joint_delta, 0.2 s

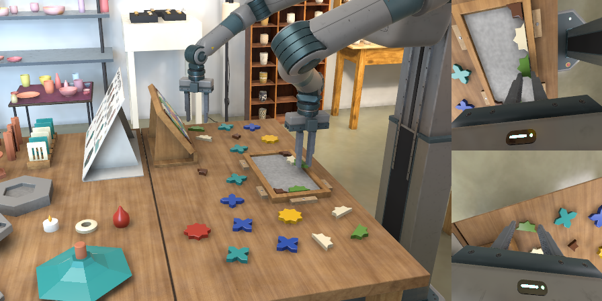R joints 55 56 -85 78 -106 62 -40, 574 -479 46, 0 0 -100, -91 42 0, 61. L joints 72 10 -130 120 50 -66 -145, 324 31 54, 1 1 -100, -100 1 -1, 23. Torso joints 908. Base. Camera 893 1299 683, -22 -89 -40, -97 24 1

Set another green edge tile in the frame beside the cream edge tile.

R494495499492498493498500 L497505499497499510494477 B500500500
